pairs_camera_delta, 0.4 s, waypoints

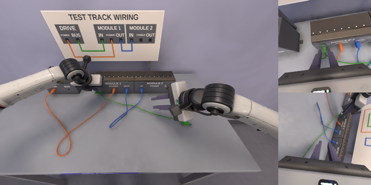R 76 48 489, -45 13 88, -20 -98 4, 27. L -237 -19 625, 0 24 97, 100 -1 1, 26. Base. Head 3 45. Camera 499, 0 -71 -70

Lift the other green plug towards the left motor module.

R: position x=+110 y=+32 z=-7 rotation rx=-25.4 ry=+6.4 rz=+10.9 | L: position x=+0 y=-1 z=+0 rotation rx=-0.1 ry=+0.0 rz=+0.0 | base forward=+0 left=+0 turn_left=+0.0
